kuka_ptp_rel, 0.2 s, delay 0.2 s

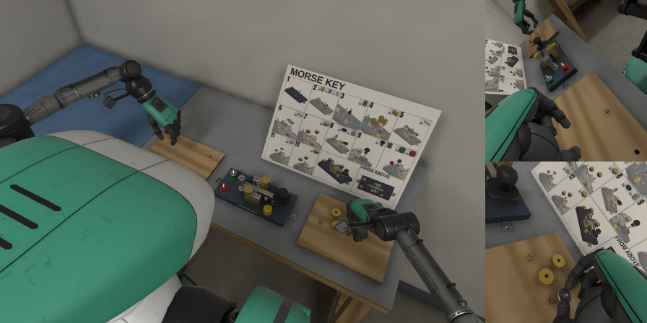R joints 88 77 -100 111 77 -38 8, 485 -281 45, 0 0 -100, 87 49 0, 7, tips 18 31 107, 19 61 108, 6 45 65, -10 42 58, -22 42 52. L joints 86 61 -87 76 123 -79 -83, 502 300 93, 0 0 -100, 6 100 0, 15, tips 15 -25 124, 15 -68 126, 6 -43 74, -10 -40 66, -21 -39 59. Torso joints 284. Base. Camera -45 -220 849, 58 28 -77, 44 -90 1

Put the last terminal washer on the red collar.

R: PTP_REL {A1 1.41, A2 0.20, A3 1.81, A4 0.40, A5 3.05, A6 -2.71, A7 -2.56}
R: GRIP(3.3)
L: GRIP(15.1)
